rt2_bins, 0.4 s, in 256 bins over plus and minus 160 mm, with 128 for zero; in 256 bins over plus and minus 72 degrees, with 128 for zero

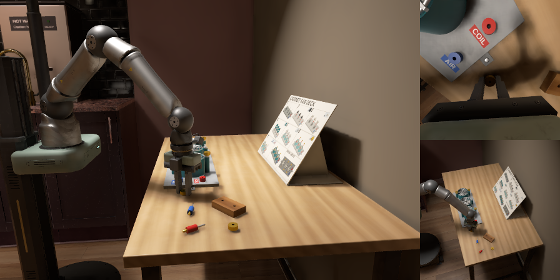R 532 -325 15, 0 0 -100, 83 -56 0, 24. Camera 559 -1179 374, 7 97 -23, 100 -7 -2

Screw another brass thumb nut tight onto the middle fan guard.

0 128 128 138 128 128 128 255
